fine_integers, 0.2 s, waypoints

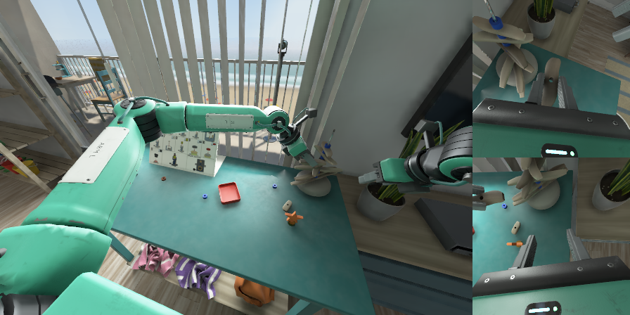R 574 -254 277, 54 11 -84, 20 -98 0, 52. L 653 -98 255, 16 -69 -70, -97 -23 1, 23. Base. Head 17 36. Camera 165 24 599, 76 24 -61, 29 -96 -1
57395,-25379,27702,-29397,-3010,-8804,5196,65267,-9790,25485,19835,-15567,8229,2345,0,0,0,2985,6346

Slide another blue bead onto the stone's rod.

57294,-20515,25882,-28904,-4237,-8931,5196,68995,-11603,28643,20319,-15166,8483,124,1,5,-2,2980,6346
